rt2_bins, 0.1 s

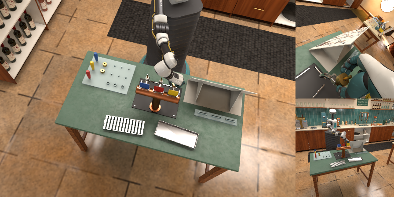R 613 -291 228, 0 0 -100, 34 94 0, 34, tips 15 22 124, 24 71 125, 7 71 126, -10 40 66, -21 39 59. Base. Camera 1254 -804 1552, -40 21 -89, 36 93 6

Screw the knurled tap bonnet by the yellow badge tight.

0 128 128 128 128 128 125 179 128 132 128 128 125 128 128 123 128 128 128 128 128 128 128 128 128 128
